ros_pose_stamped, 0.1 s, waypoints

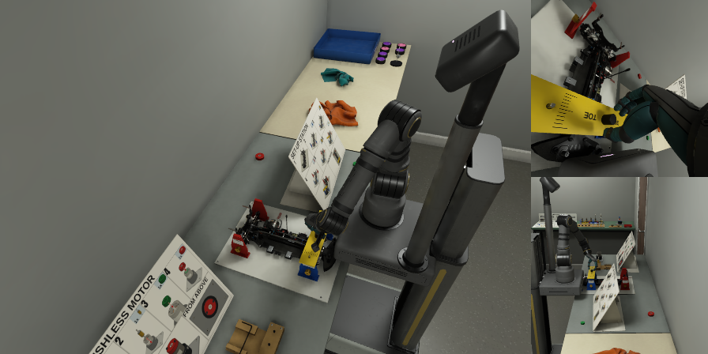R 239 166 141, -17 -24 -96, 85 -53 -2, 34, tips 12 16 105, 18 63 105, 3 63 105. Base. Camera 68 870 1066, 32 -66 -68, -92 -39 -6
pose: {position: {x: 0.2386, y: 0.1659, z: 0.1408}, orientation: {x: 0.866, y: 0.478, z: -0.134, w: 0.065}}
gripper: {position: 0.0340}
thumb: {thumb_x: 0.0124, thumb_y: 0.0161, thumb_z: 0.1049}
index: {index_x: 0.0183, index_y: 0.0628, index_z: 0.1053}
middle: {middle_x: 0.0032, middle_y: 0.0626, middle_z: 0.1051}
base: {forward: 0.0000, left: 0.0000, turn_left: 0.000}

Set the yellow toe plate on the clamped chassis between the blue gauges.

pose: {position: {x: 0.2386, y: 0.1660, z: 0.1933}, orientation: {x: 0.866, y: 0.478, z: -0.134, w: 0.065}}
gripper: {position: 0.0344}
thumb: {thumb_x: 0.0123, thumb_y: 0.0163, thumb_z: 0.1049}
index: {index_x: 0.0182, index_y: 0.0633, index_z: 0.1053}
middle: {middle_x: 0.0032, middle_y: 0.0627, middle_z: 0.1050}
base: {forward: -0.0001, left: 0.0002, turn_left: 0.001}
